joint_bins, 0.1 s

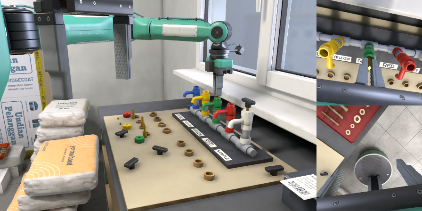R joints 107 23 -89 95 -73 96 -107, 556 -40 344, 0 0 -100, 0 -100 0, 110. L joints 93 76 -96 78 91 -87 42, 559 642 172, 0 0 -100, 65 -76 0, 6. Torso joints 635. Base. Camera 760 -305 403, -40 87 -28, 91 41 -2

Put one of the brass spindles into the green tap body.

128 128 128 129 128 128 128 255 129 128 129 129 127 126 129 0 128 128 128 128
